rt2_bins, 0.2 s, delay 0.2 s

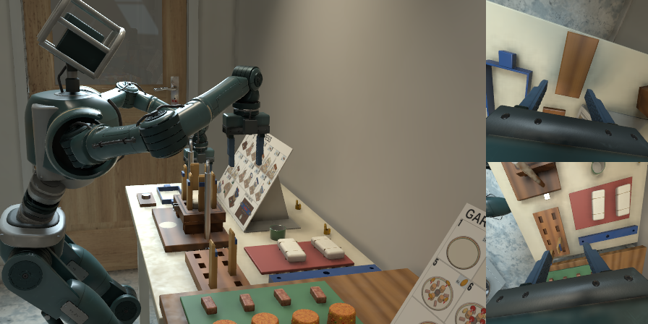R 442 -316 301, 1 -1 -100, 100 -1 1, 61. L 475 393 41, -1 1 -100, 100 4 -1, 72. Base. Camera 39 -1617 658, 28 92 -26, 96 -28 3

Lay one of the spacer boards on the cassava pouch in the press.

0 128 128 128 128 128 128 114 131 136 128 128 128 128 88 128 128 128
